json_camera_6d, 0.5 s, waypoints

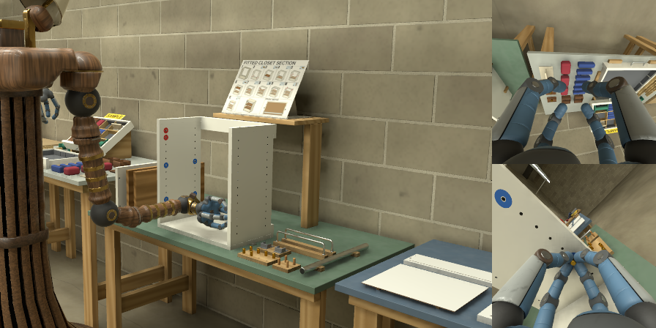R -67 218 2330, 73 13 -67, -2 99 17, 10, tips 0 -16 179, 14 -1 178, 1 14 179, -16 -1 179. L -1035 -242 2933, 9 84 54, -99 15 -6, 49, tips 0 35 179, 35 0 179, 0 -34 179, -35 0 179. Base. Camera 726, 2 -99 -16
{"right": {"position": [-0.067, 0.218, 2.330], "rotation": [-0.685, 0.112, -0.720, -0.019, 0.985, 0.171], "gripper": 0.010, "thumb": [0.000, -0.016, 0.179], "index": [0.014, -0.001, 0.178], "middle": [0.001, 0.014, 0.179], "ring": [-0.016, -0.001, 0.179]}, "left": {"position": [-1.035, -0.242, 2.933], "rotation": [0.130, 0.528, -0.839, -0.987, 0.147, -0.061], "gripper": 0.049, "thumb": [0.000, 0.035, 0.179], "index": [0.035, 0.000, 0.179], "middle": [0.000, -0.034, 0.179], "ring": [-0.035, 0.000, 0.179]}, "base": [0.000, 0.000, 0.000]}

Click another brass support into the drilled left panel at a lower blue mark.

{"right": {"position": [-0.135, 0.222, 2.324], "rotation": [-0.604, 0.204, -0.770, -0.059, 0.953, 0.298], "gripper": 0.028, "thumb": [0.000, -0.024, 0.178], "index": [0.023, 0.000, 0.178], "middle": [0.001, 0.023, 0.179], "ring": [-0.024, 0.000, 0.179]}, "left": {"position": [-1.035, -0.242, 2.933], "rotation": [0.130, 0.529, -0.839, -0.987, 0.146, -0.061], "gripper": 0.049, "thumb": [0.000, 0.035, 0.179], "index": [0.035, 0.000, 0.179], "middle": [0.000, -0.034, 0.179], "ring": [-0.035, 0.000, 0.179]}, "base": [0.000, 0.000, 0.000]}
